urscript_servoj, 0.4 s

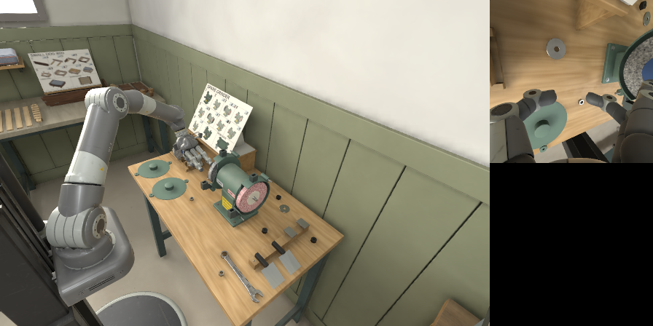R joints -52 46 -18 81 -37 79 110, 587 291 107, 13 -46 -88, 1 -89 46, 49, tips 0 -37 159, 30 123 159, 0 35 161, -30 124 157. Torso joints 760. Base. Camera 125 -645 882, 52 62 -58, 79 -61 5
servoj([-0.9094, 0.7989, -0.3162, 1.4069, -0.6424, 1.3770, 1.9263])
rq_move(173)
set_thumb([0.000, -0.037, 0.159])
set_index([0.030, 0.123, 0.159])
set_middle([0.000, 0.035, 0.161])
set_ring([-0.030, 0.124, 0.157])
set_torso([0.760])
set_base([0.000, 0.000, 0.0000])

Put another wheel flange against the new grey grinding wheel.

servoj([-0.9185, 0.8693, -0.3717, 1.3408, -0.5790, 1.3576, 2.1852])
rq_move(172)
set_thumb([0.000, -0.038, 0.159])
set_index([0.030, 0.125, 0.156])
set_middle([0.000, 0.036, 0.161])
set_ring([-0.030, 0.125, 0.157])
set_base([0.000, 0.000, 0.0001])
